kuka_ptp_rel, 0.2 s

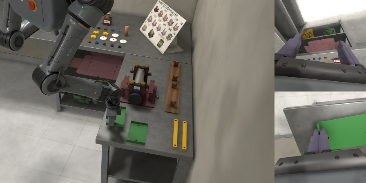R joints -41 -6 6 103 1 -62 41, 145 -261 42, 0 0 -100, 77 64 0, 4. L joints -28 -10 16 132 4 -93 -12, 284 323 252, 17 3 -99, -19 98 0, 94. Torso joints 659. Base. Camera -590 -967 1084, 62 48 -62, 67 -74 10

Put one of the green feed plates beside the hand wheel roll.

R: PTP_REL {A1 -2.55, A2 0.39, A3 -1.75, A4 8.11, A5 1.81, A6 -5.61, A7 -0.21}
R: GRIP(0.0)
